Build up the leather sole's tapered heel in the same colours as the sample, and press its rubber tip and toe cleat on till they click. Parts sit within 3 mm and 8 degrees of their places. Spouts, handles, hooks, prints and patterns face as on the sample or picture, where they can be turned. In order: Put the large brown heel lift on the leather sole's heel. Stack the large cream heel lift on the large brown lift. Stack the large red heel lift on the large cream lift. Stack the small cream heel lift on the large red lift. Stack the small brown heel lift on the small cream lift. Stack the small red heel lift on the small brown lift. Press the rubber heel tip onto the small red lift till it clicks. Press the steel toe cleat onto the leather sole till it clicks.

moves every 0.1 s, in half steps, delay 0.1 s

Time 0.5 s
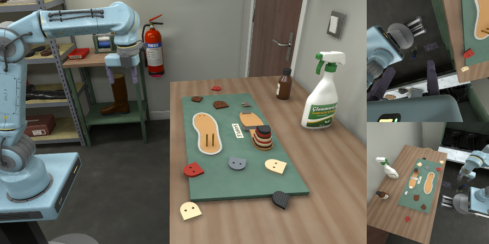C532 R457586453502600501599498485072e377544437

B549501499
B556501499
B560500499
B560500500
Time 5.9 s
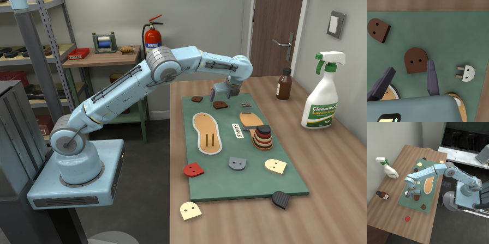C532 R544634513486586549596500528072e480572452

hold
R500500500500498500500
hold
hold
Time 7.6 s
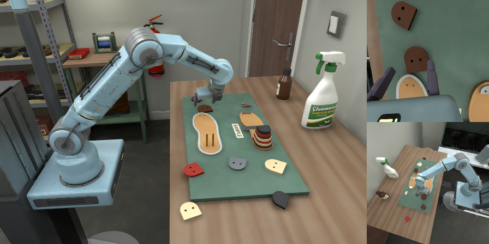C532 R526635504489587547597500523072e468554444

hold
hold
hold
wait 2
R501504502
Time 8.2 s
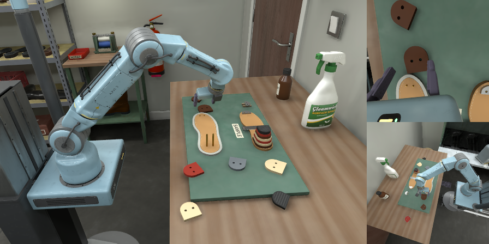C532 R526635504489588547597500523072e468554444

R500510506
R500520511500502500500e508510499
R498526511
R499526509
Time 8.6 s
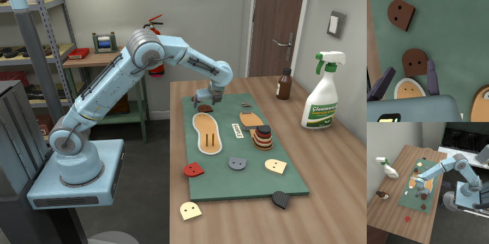C532 R526639506489588547598500522072e470556444

R500520504
R501512502
R500506500
hold
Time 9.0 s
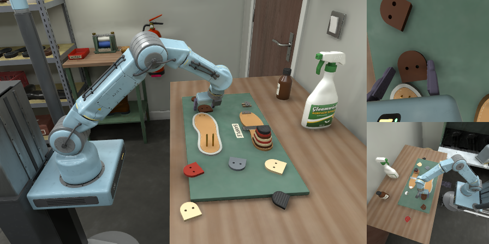C532 R526642506489588547598500522072e471558445

R500502500
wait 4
R500500500500500500478
hold
hold
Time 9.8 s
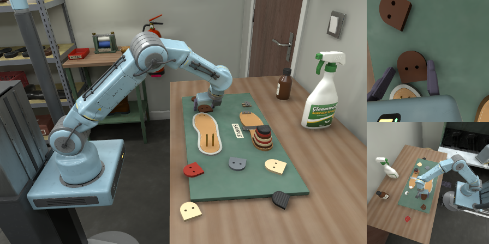C532 R526642506489588547598500522067e471558445

hold
hold
hold
hold
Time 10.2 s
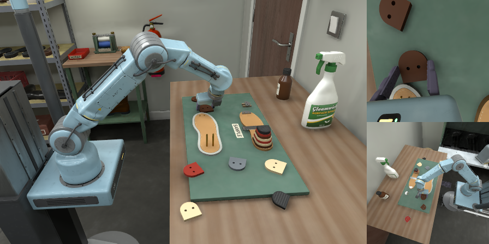C532 R526642506489588547598500522060e471558445

R500498500
R500494500
R499484498502502499500
R500476496502506499500
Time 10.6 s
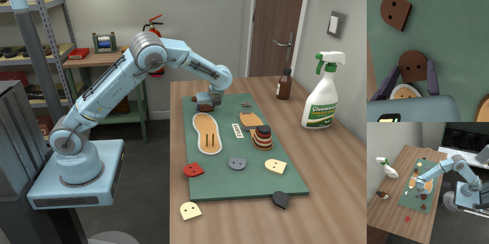C532 R526640506490587547598500521060e470557444

R500472489503512501500
R501472485505518502500
R502476476509524501500
R502480471511530500500
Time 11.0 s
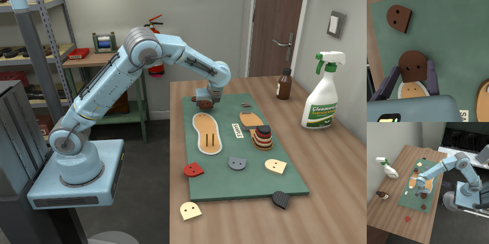C532 R526635503495585552600500508060e466552441

R501484470511534500500
R501486468511536500500
R500486466510536498500
R500486466512536498500
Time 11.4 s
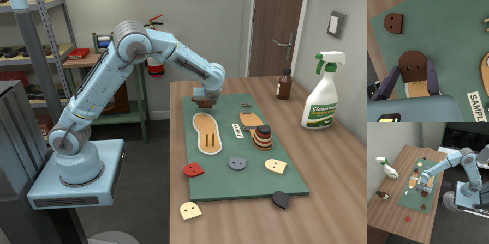C532 R526631496511581558598500482060e459546435

R499488468512538498500
R498488467509538496500
R496488467507536497500
R496490467506536498500
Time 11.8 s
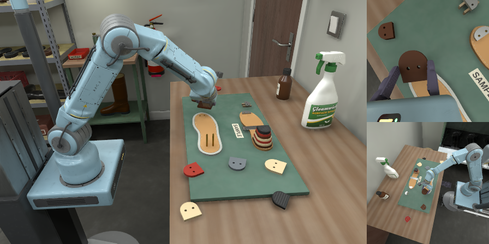C532 R526629489529576558589500455060e452541430

R496492467503538497500
R494492468503538497500
R494492468503538497500
R494494468501538497500
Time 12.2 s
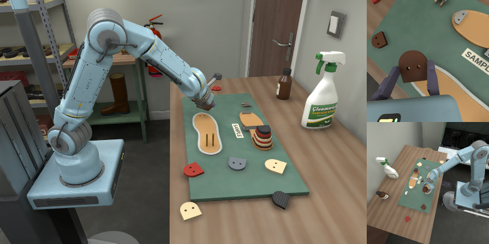C532 R525627481547574549572500431060e445537427

R493494471502538499500
R493492471503538497500
R494492468503538497500e487496471
R494492468501538497500e482490492
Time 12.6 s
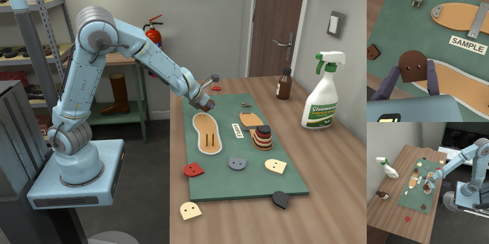C532 R523625474560572534549501413060e442536421

R491492476500538496500e481490505
R491494471501538497500e481490512
R491494471501538497500e480488520
R490492474499538498500e482488526
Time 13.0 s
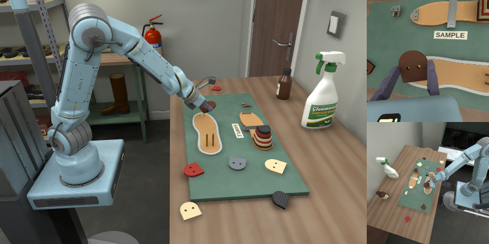C532 R521624468569570516522501403060e437533424

R490496474498538501500
R492496473499538503500
R491498476499538503500
R491496476501538502500
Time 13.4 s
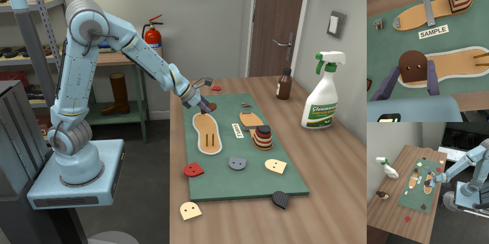C532 R519623463570571495493500400060e435531430

R491498478501538504500
R491498478500538504500
R491498478500538504500
R490498480501538504500
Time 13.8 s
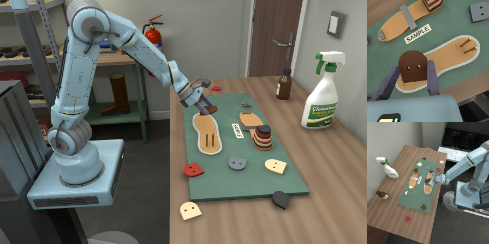C532 R517622458564573476465500406060e435531433

R490498480501540504500
R492498479501538502500e515506507
R492498479501538502500
R492498479501538504500
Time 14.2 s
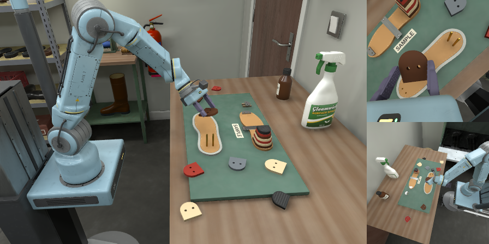C532 R515622453553574460440500420060e438532435

R494498483504538505500
R495500482504538505500
R494502483506538504500
R494502485508538505500
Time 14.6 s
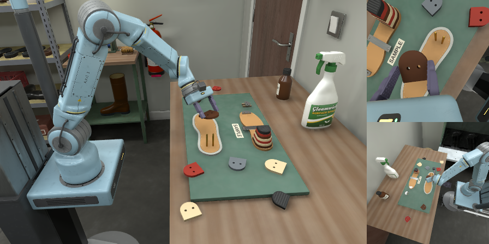C532 R514622449537578449419500441060e441534437

R494502485508536505500
R496504484508536505500
R497504486510536505500e519512493
R497504486510536505500
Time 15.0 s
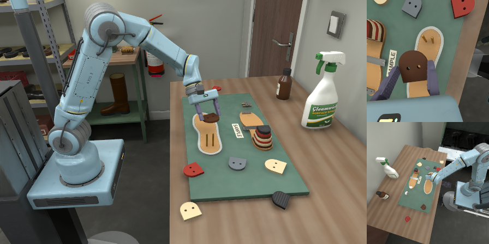C532 R512622446520583447406501466060e444536437

R499504485510534505500
R499502487510532503500
R500502489509528501500
R499502492507520502500
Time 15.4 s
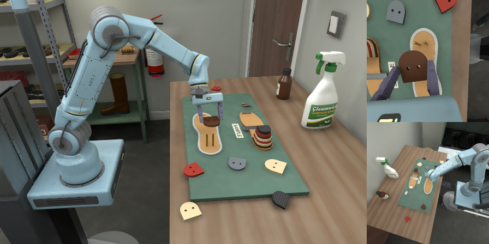C532 R512623443506587450401500489060e447538436

R498502494504512500500
R499500496502508499500
R500500500
hold
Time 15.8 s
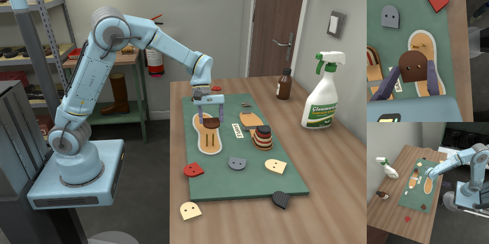C532 R512623443502588452400500496060e448538436

hold
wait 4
R500500496
R498502488
R495502476
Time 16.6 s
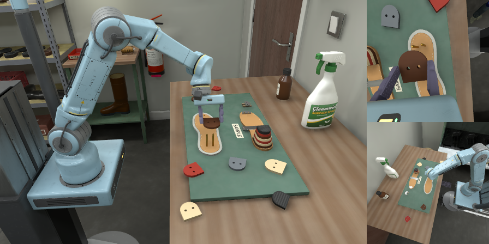C532 R512623442502588452400500496060e447538436

R494504466
R492506462500502500500
R492506462
R494508474
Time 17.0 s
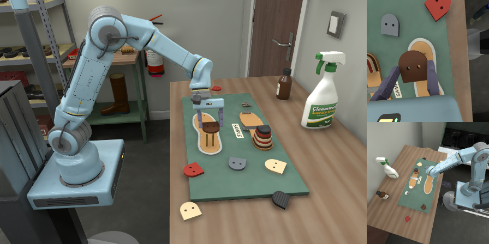C532 R511624435502588452400500496060e445537433

R496510484
R500510494
R499508498
R500510500
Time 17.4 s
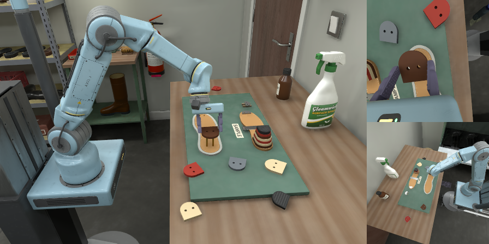C532 R510626432502588452400500496060e446537432

R501510502
hold
hold
hold
